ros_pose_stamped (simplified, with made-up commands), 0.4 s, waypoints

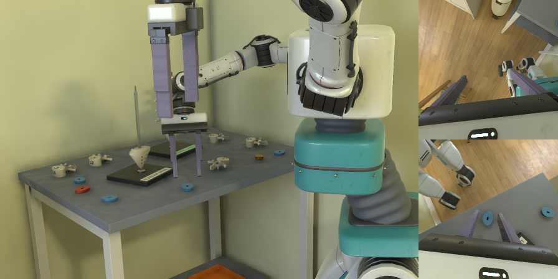R 460 -129 809, -15 40 -91, 94 35 0, 55. L 292 370 1111, 0 0 -100, 0 -100 0, 128. Base. Camera -22 1242 1287, 28 -93 -26, -96 -28 -4
right_pose: {position: {x: 0.4602, y: -0.1293, z: 0.8093}, orientation: {x: -0.555, y: -0.803, z: -0.122, w: 0.179}}
right_gripper: {position: 0.0549}
left_pose: {position: {x: 0.2925, y: 0.3697, z: 1.1112}, orientation: {x: 1.000, y: 0.000, z: 0.000, w: 0.000}}
left_gripper: {position: 0.1280}
base: {forward: 0.0000, left: 0.0000, turn_left: 0.000}

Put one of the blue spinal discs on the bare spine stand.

right_pose: {position: {x: 0.4597, y: -0.1291, z: 0.7752}, orientation: {x: -0.555, y: -0.802, z: -0.126, w: 0.180}}
left_pose: {position: {x: 0.2927, y: 0.3696, z: 1.1112}, orientation: {x: 1.000, y: 0.000, z: 0.000, w: 0.000}}
base: {forward: 0.0001, left: 0.0000, turn_left: 0.000}
